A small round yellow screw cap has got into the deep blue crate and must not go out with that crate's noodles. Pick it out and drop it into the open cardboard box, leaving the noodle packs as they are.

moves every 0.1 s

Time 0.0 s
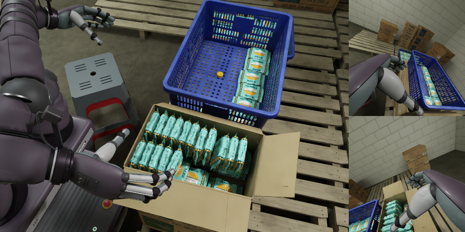C555 R486620314558553562571504430114t515476637i521609641m504609641r487610636l472611618e347570311 L443634433585551486490490401114t515524637i521391641m504391641r487390636l472389618e426601332

R499499500 Lt500499500i500501500m500501500r500501500l500501500
L499501507501501499500t500489502i500512500m500512500r500512500l501510503e489487507
L497503519502504498500t500488502l501512502e471466520
L500506533503507497500t500484501i500511500m500512500r500512500l500514501e445443539
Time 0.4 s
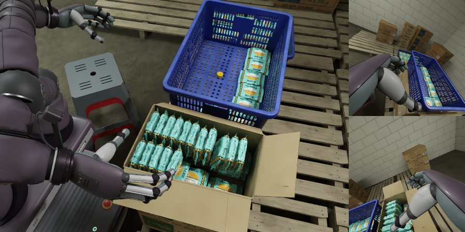C555 R486620314558553562572504430114t515476637i521609641m504609641r487610636l472611618e347570311 L443635434585551486489491401099t515515639i521401641m504401641r487400636l473399621e423598334

L506509546504510496500t500486500i500512500m500512500r500512500l500511500e423430561
L519512553505513495500t500488500i500512500m500512500r500512500l500512500e412430585
L532515557506516494500t500488500i500512500m500512500r500512500l500512500e425439608
L545517557506519494500t500496500i500511500m500511500r500510500l500504500e454454620
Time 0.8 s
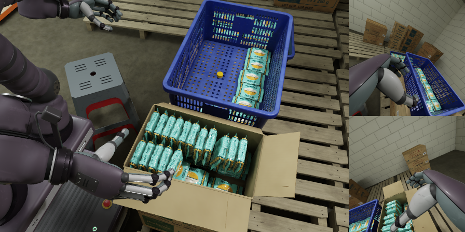C555 R485620314558553562572504430114t515476637i521609641m504609641r487610636l472611618e347570310 L449638452585546474472498404064t515496640i521417641m504417641r488417636l473417621e398575357

L554518554506520495500t500497500i500505500m500505500r500505500l500504500e483471623
R501500500 L560517549507521496500t500499500i500503500m500503500r500503500e503486616
L564517543507522497500e514498605
L567517538507521499500t500502500e521507594
